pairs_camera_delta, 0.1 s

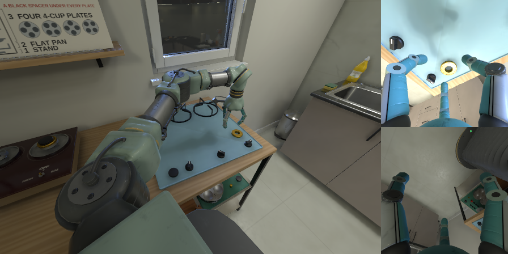R 450 276 65, 0 76 65, -64 -50 59, 142, tips 0 -82 147, 71 41 147, -71 41 147. L 205 -30 726, 0 76 65, -37 -60 71, 78, tips 0 47 147, 40 -23 146, -41 -24 146. Base. Head 50 40. Camera 557, -1 -76 -65

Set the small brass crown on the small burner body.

R: position x=+1 y=+1 z=-1 rotation rx=+0.0 ry=+0.0 rz=-0.1 index index_x=+0 index_y=+0 index_z=+0 | L: position x=+0 y=+0 z=-1 rotation rx=+0.0 ry=+0.1 rz=+0.0 grip=+1 thumb thumb_x=+0 thumb_y=+0 thumb_z=+0 index index_x=+0 index_y=+0 index_z=+0 middle middle_x=+0 middle_y=+0 middle_z=+0 | base forward=+24 left=-6 turn_left=-1.8
